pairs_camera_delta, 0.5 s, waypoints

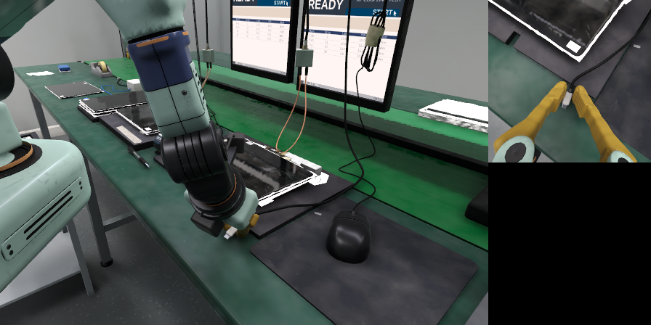R -14 96 496, 15 47 87, 86 36 -35, 12. Camera 1090, 1 -89 -45

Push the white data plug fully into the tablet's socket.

position x=+0 y=+0 z=+0 rotation rx=-0.1 ry=+0.0 rz=+0.1 grip=-6
